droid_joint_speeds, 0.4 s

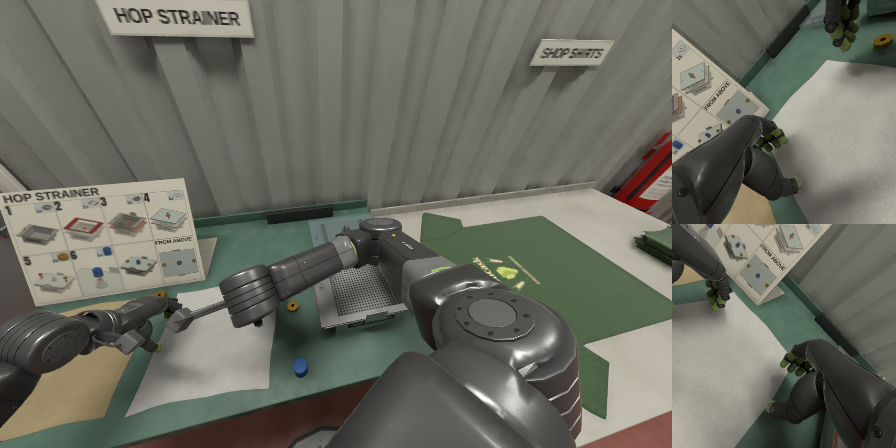R joints 61 34 -73 131 31 -112 95, 387 -116 85, 1 0 -100, 95 -31 1, 54, tips 15 12 125, 21 81 125, 4 81 125, -13 82 122, -27 84 109. L joints 59 33 -66 97 59 -61 8, 501 55 41, 0 -1 -100, -66 76 0, 53, tips 15 -13 124, 21 -81 125, 4 -81 125, -12 -82 122, -27 -84 109. Torso joints 327. Base. Head -43 39. Camera 64 -58 569, 55 -53 -64, -69 -73 1

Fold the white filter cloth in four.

[-0.14, -0.06, -0.18, -0.18, -0.25, 0.16, 0.06, 0.44, 0.000, 0.000, 0.000, 0.000, 0.000, 0.000, 0.000, 0.000, 0.000, 0.000, 0.000, 0.000, 0.000, 0.000, 0.000, -0.05, -0.01, -0.02, -0.04, -0.03, 0.06, -0.02, 0.44, 0.000, 0.000, 0.000, 0.000, 0.000, 0.000, 0.000, 0.000, 0.000, 0.000, 0.000, 0.000, 0.000, 0.000, 0.000, -0.002, 0.000, 0.000, 0.000, 0.00, 0.00]
